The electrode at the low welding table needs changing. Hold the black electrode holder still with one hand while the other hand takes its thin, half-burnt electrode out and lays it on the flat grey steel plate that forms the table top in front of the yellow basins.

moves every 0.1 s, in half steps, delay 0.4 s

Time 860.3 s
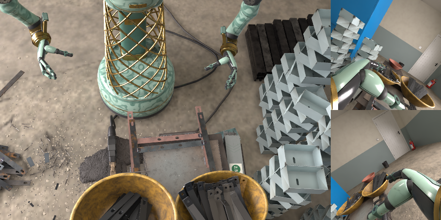C561 R425729414589520458457500410081t513490603i518589604m503590605e390673438 L561737413427517434433502574081t513510603i518411604m503411605e582680457

hold
Lm500501500
Li498500500m500516499
Li496500500m500537488
Li496500500m501547468
Li497500500m502535463
Lm501515473
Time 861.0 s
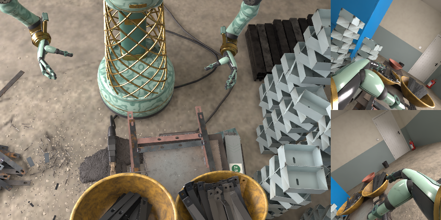C561 R425729414589520458457500410081t513490603i518589604m503590605e390673438 L561737413427517434433502574081t513510603i518411604m503412605e582680457

hold
Lm500501494
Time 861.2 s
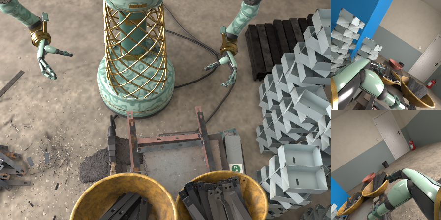C561 R425729414589520458457500410081t513490603i518589604m503590605e390673438 L561737413427517434433502574073t513510603i515411604m503439599e582680457

Rt500501500i500499500m500499500 Lt500499500
R506494492502504501500t500509501i500491501m500491500 L493494490501502498500t500492501i500508501
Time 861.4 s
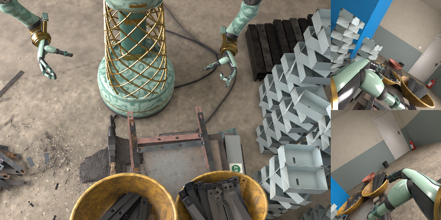C561 R425729414589520458457500410081t513490603i518589604m503590605e390673438 L561737413427517434433502574061t513510603i513411604m505462572e582680457

R515484476507510503500t500511501i500487501m500488500 L483484475502506495500t500489498i500511497
R522478466508514506500t500514501i500487501m500488500e478460534 L478478466503508493500t500487492i500514490
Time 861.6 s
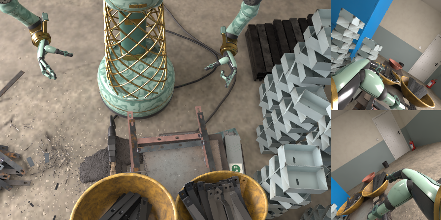C561 R425729414589520458457500410081t513490603i518589604m503590605e390673438 L561737413427517434433502574061t513510603i513411604m505463566e582680457

R524476465508514506500t500512500i500488500m500488500e480468535 L478478462503508493500t500487487i500512487
R526476466509512504500t500502500i500501500m500499500e494474504 L478478462504508491500t500490489i500510490
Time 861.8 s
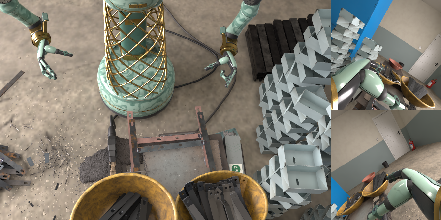C561 R425729414589520458457500410081t513490603i518589604m503589605e390673438 L561737413427517434433502574060t513510603i513411604m505464564e582680457

R527476464510514502500t500512500i500493500m500496500e506476472 L477478463504508491500t500489493i500510495
R532470453511518505500t500504500i500497500m500496500 L471472452504510491500t501491497i501510499
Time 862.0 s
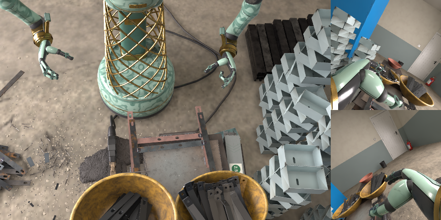C561 R428727410586523454453502412068t513499604i518578605m503580605e388670440 L558735409426520436435503576046t513501603i513422603m505464563e583678456

R541460437514524508500i500497500 L461462435506512487500t501488499i501511500
R547454429517526510500t500501500i500499500m500499500 L456456426509514484500t500497499i500502499m500500499
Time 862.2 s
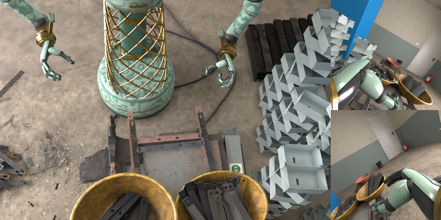C561 R430725407583526452449504414057t513505605i518573606m503575605e386666444 L557733406425523438437504578036t513494597i513429596m505464563e583675454

R547452429520528509500t501516497i500489498m500495499e544458432 L455454425509516484500t500491497i501508496m500500498
R546454431520528509500t500500499i500500499m500499500e562450420 L453454424507516484500t500499500i500503500m500499500
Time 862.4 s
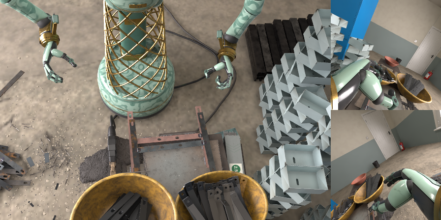C561 R433722401579530447443507418050t513510605i518570606m503573605e387664441 L553730400424527442441505580024t513487591i513436591m505464563e583671452

R546458435519528511500t500496500i500502500m500498500 L453456424507514484500i500504500
R545460439517530510500 L452456426507514484500t501493498i502511497m500500498
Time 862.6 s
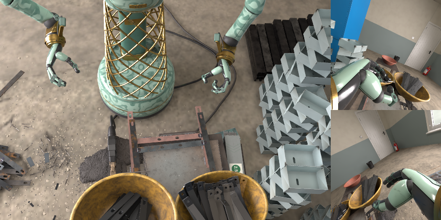C561 R438717393573536442435510425046t513511605i518569606m503570605e389660437 L548726392422533446445506583015t514481590i514443592m505464563e582666449

R545462443518530508500 L449454427507516484500t501499500i500501500m500500501
R544466452520530509500t500499500 L443456431508518482500t501492497i501506498m500500499
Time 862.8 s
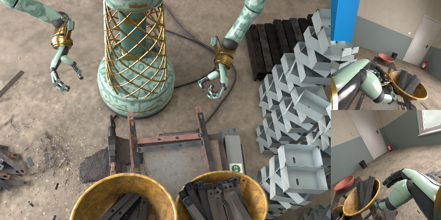C561 R443712385565543438427513433035t513518604i518563605m503568605e393656429 L543721384421540453451506587010t514477589i515445589m505464562e579660445

R544470460520530509500 L438458433508518482500t500502502i499494503m500500501
R541474468518528508500 L437462441508518482500m500500501
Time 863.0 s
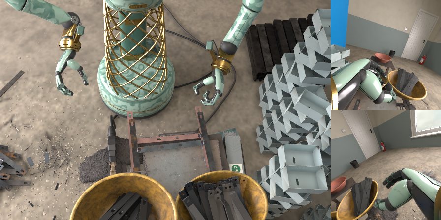C561 R449708377556551435420514442042t513513604i518567605m503568605e401650421 L538716375422547459456506590010t514478590i515446590m505463562e575655440

R534478473516524507500 L437466450508518482500e446494469
R532480477515522507500 L441472456508516482500e425490467
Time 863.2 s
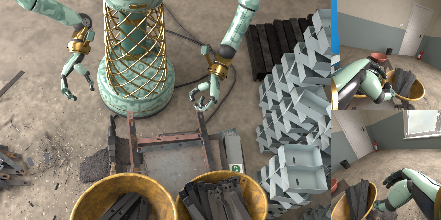C561 R453704370547557433413515452044t513511604i518568605m503568605e410644416 L532712367422553466463506593005t515474589i516450589m505464561e570650436

R529484480513520506500 L445476462507514484500t500501500
R525486483513518506500 L448478468507514485500
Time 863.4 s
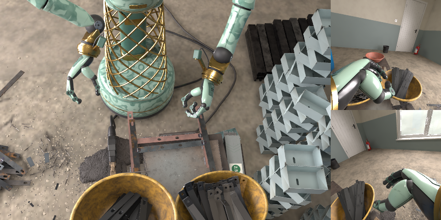C561 R458701366537564433408515464044t513511604i518568605m503567605e420639413 L525707359424560473470505595004t515473589i515449590m505463561e564646432

R519488487509514504500 L460482478507510490500
R512492492505508502500 L473488488505506494500
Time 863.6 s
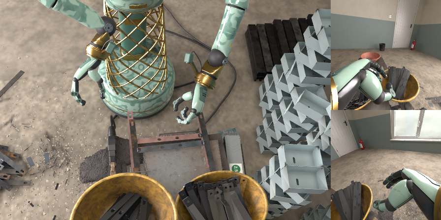C561 R461699363531568433405514471044t513511604i518568605m503567605e427637411 L520705355426564479476504597008t514475590i515446592m505464562e558645429

R505496498502504501500 L486494496
hold
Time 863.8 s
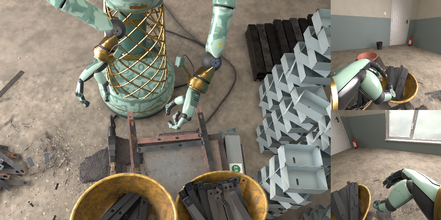C561 R465697360522573436403513481044t513511604i518568605m504567605e433637410 L512702350431571487483502599009t514476591i515446592m505463562e548643425

hold
hold
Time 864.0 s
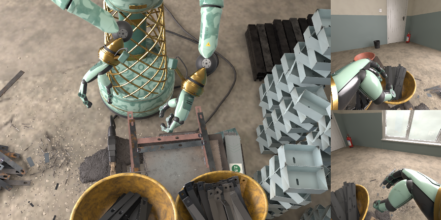C561 R467696359518576437402512486044t513511604i518568605m503567605e437637410 L508700347433574491487500599009t514476590i515446592m505463562e539643423

hold
hold
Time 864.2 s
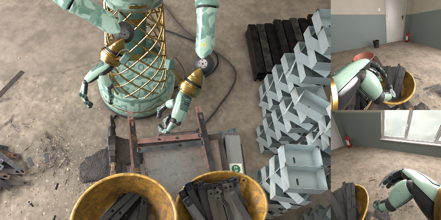C561 R467696359517576438402512488044t513511604i518568605m504567605e439637409 L507700346434575492488500599009t514476590i515446592m505463562e536644423

R500500504 L502500510
hold
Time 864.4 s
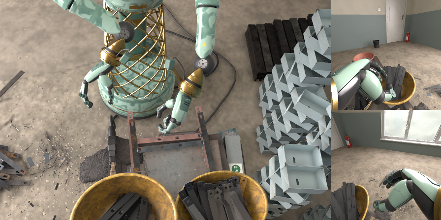C561 R467696359517576437402512488044t513511604i518568605m504567605e439637409 L507700346434575492488500599009t514476590i515446592m505463562e536644423

hold
hold
R499500502
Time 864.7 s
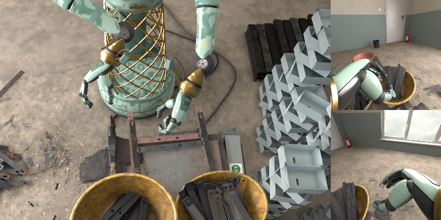C561 R467696359517576437402512488044t513511604i518568605m504567605e439637409 L507700346434574492487500599009t514476590i515446592m505463562e536644423

R499504502 L499504506
R499512502e502518496 L499512506e501522498
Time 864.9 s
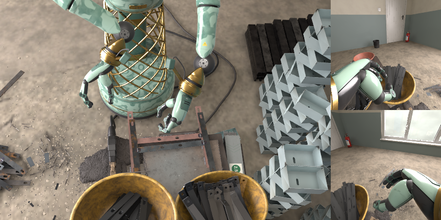C561 R467696359517576437402512488044t513511604i518568605m504567605e439637409 L507700347434574492487500599009t514476590i515446592m505463562e536643423

R499520502e501528498 L500522504e499532497
R499528502e501534498 L500528504e497538497
R501534503e503538499 L500532504e497542497
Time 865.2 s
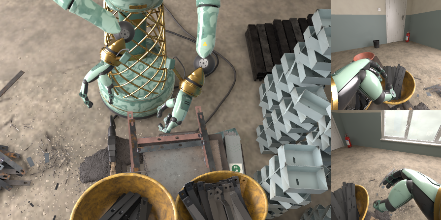C561 R467696359517576437402512488044t513511604i518568605m503567605e439637409 L507700347434574492487500599009t514476590i515446592m505463562e536643423

R500540504e503544497 L502540505e499548497
R499544502e503546497 L502546505e500552496
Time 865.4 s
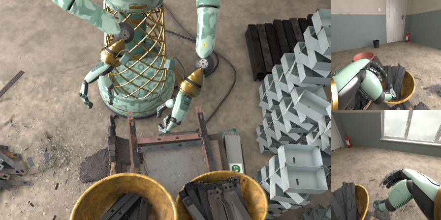C561 R467696359517576437402512487044t513511604i518568605m504567605e439638409 L507700347434574492487500599009t514476590i515446592m505463562e537644423

R499548502e504548495 L500548504e500554496
R501544503e503546497 L500542504e497550497
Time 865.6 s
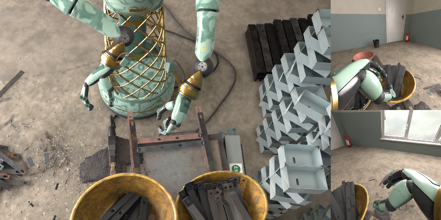C561 R467699359517576437402512487044t513511604i518568605m504567605e438642409 L507703347434574492487500599009t514476590i515446592m505463562e537648423

R501540503e503546497 L499542506e497550497
R499538502e503544499 L499540506e497548497
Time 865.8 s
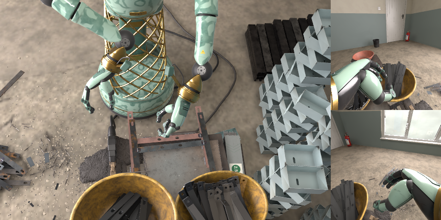C561 R467705359517576437402512488044t513511604i518568605m504567605e439646409 L507709347434574492487500599009t514476590i515446592m505463562e537652423

R499540502e503544499 L500540504e499548497
R499540502e503544497 L500540504e499550497
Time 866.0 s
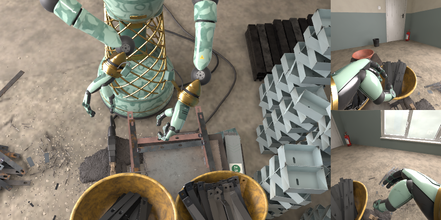C561 R467710359517576437402512488044t513511604i518568605m504567605e439651409 L507714347434574492487500599009t514476590i515446592m505463562e537658423

R499538502e501544498 L500538504e496548498
R499538502e501546498 L500538504e496548498
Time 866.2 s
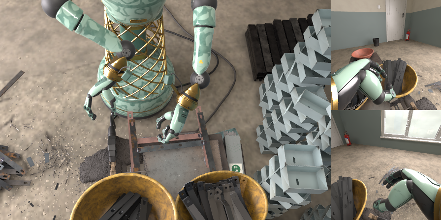C561 R467714359517576437402512488044t513511604i518568605m504567605e439656409 L507718347434574492487500599009t514476590i515446592m505463562e537662423

R501542503e503546499 L500542504e499550497
R501544503e503546497 L500544504e499552497
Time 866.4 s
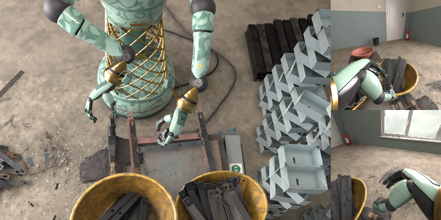C561 R467720359517576437402512488044t513511604i518568605m503567605e439660409 L507724347434574492487500599009t514476590i515446592m505463562e537667423

R499540502e501546498 L500540504e497548497
R499540502e501546498 L500540504e497548497
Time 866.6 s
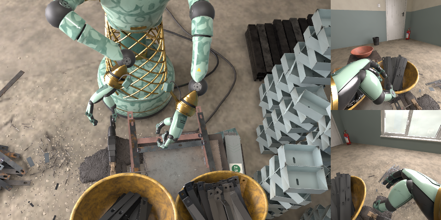C561 R467724359517576437402512488044t513511604i518568605m504567605e439665409 L507728347434574492487500599009t514476590i515446592m505463562e537671423

R499540502e503544499 L500540504e499548497
R501538503e503544499 L500538504e499548497
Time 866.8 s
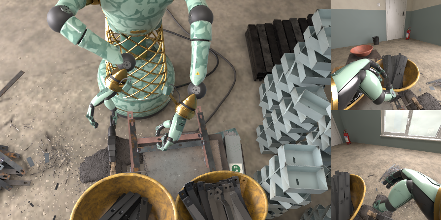C561 R467729359517576437402512487044t513511604i518568605m504567605e439669409 L507733347434574492487500599009t514476590i515446592m505463562e537676423

R501540503e503546499 L500540504e496548498
R499544502e503546499 L500544504e497550497
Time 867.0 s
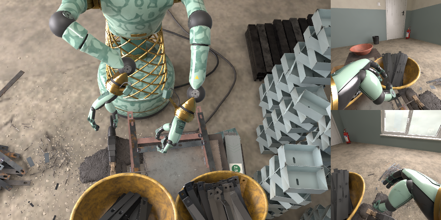C561 R467734359517576437402512488044t513511604i518568605m504567605e439674409 L507738347434574492487500599009t514476590i515446592m505463562e537681423

R499544502e503546497 L500544504e499550497
R499540502e501544498 L501540503e499548497
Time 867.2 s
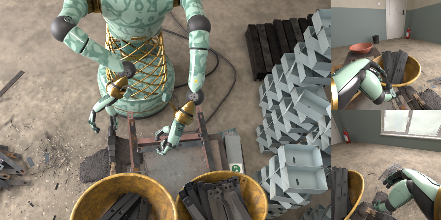C561 R467738359517576437402512488044t513511604i518568605m504567605e439679409 L507742347434574492487500599009t514476590i515446592m505463562e537685423

R499538502e501544498 L500538504e499548497
R499540502e501546498 L500540504e498548499
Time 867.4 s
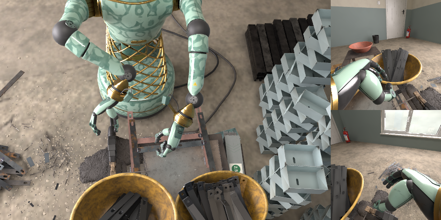C561 R467741359517576437402512487044t513511604i518568605m503567605e439684409 L507746347434574492487500599009t514476590i515446592m505463562e537690423

R501540503e503546499 L500540504e496548498
R501542503e503546499 L498542504e497550497
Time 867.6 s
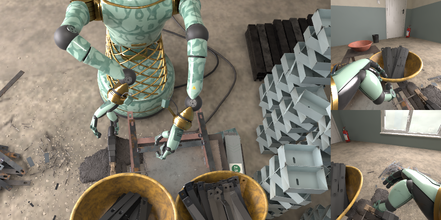C561 R467748359517576437402512488044t513511604i518568605m504567605e439688409 L507752347434574492487500599009t514476590i515446592m505463562e537695423

R499542502e503546499 L501542503e499550497
R499542502e501546498 L501542503e499550497
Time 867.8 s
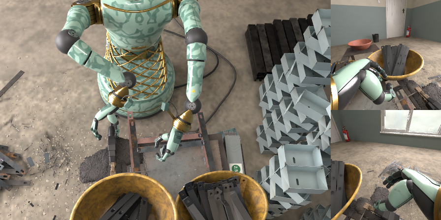C561 R467751359517576437402512488044t513511604i518568605m504567605e439693409 L507755347434574492487500599009t514476590i515446592m505463562e537699423

R499542502e501546498 L500542504e499548497
R499540502e503546499 L500540504e499548497
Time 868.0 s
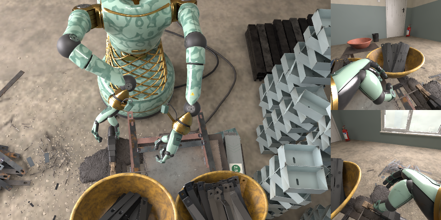C561 R467757359517576437402512488044t513511604i518568605m504567605e439698409 L507761347434574492487500599009t514476590i515446592m505463562e537704423

R500542500e503546499 L501542503e499550497
R500540500e503546499 L499540502e497548497
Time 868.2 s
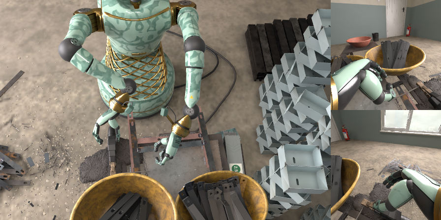C561 R467762359517576437402512488044t513511604i518568605m504567605e439702409 L507766347434574492487500599009t514476590i515446592m505463562e537709423

R501534503e501542498 L498534504e496544498
R501528503e500538500 L500526504e497538501
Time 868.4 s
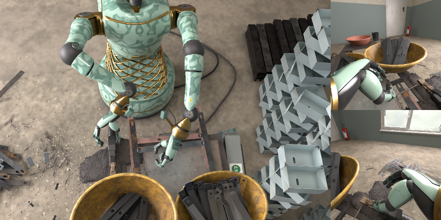C561 R467765359517576437402512487044t513511604i518568605m504567605e439707409 L507769347434574492487500599009t514476590i515446592m505463562e537714423

R499520502e500528500 L501520503e498530499
R499512502e501516498 L501514503e499522497
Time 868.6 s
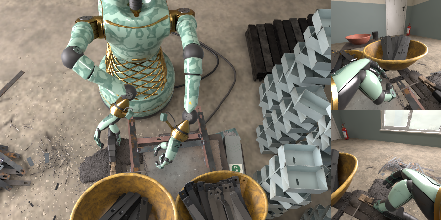C561 R467771359517576437402512488044t513511604i518568605m503567605e439712409 L508775347434574492487500599009t514476590i515446592m505463562e537719423

hold
hold
